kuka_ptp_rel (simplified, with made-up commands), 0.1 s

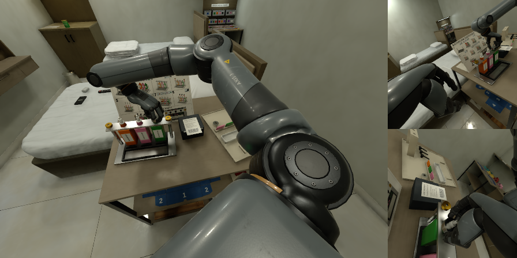R joints 97 44 -93 78 119 -113 -160, 560 -173 170, 0 0 -100, -85 -53 0, 30, tips 16 22 124, 26 70 125, 6 68 125, -13 40 66. L joints 62 74 -33 69 121 -86 -28, 616 356 304, -16 -30 -94, -68 72 -12, 12, tips 17 -26 124, 25 -67 125, 6 -44 75, -13 -40 66. Torso joints 612. Base. Head -38 48. Camera 112 -48 565, 53 -41 -74, -62 -79 0

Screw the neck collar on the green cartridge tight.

R: PTP_REL {A1 -0.13, A2 0.16, A3 0.03, A4 -2.46, A5 3.64, A6 0.86, A7 5.90}
R: GRIP(13.7)
R: SET_thumb({thumb_x 0.9, thumb_y 6.5, thumb_z -1.5})
R: SET_index({index_x -0.5, index_y -3.1, index_z -0.6})
R: SET_middle({middle_x 0.0, middle_y -2.8, middle_z -1.1})
R: SET_ring({ring_x 0.1, ring_y 0.1, ring_z -2.0})
